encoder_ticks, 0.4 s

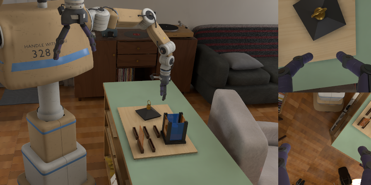R joints 150 -12 -118 67 -85 69 65, 344 -52 607, 0 0 -100, 0 100 0, 126, tips 0 -74 146, 0 74 147. L joints 71 87 -120 78 -41 8 46, 178 645 138, 0 0 -100, -78 62 0, 44, tips 0 31 146, 0 -30 146. Torso joints 642. Base. Camera 1147 -553 939, -62 64 -46, 69 72 6
3749,1914,701,2809,1081,2828,2792,126,0,-74,146,0,74,147,2859,3042,678,2934,1578,2140,2574,44,0,31,146,0,-30,146,642,0,0,2048

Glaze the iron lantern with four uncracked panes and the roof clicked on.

3750,1915,703,2810,1080,2827,2793,126,0,-74,146,0,74,147,2855,3078,684,3023,1582,2084,2598,44,0,30,146,0,-30,146,642,0,0,2048
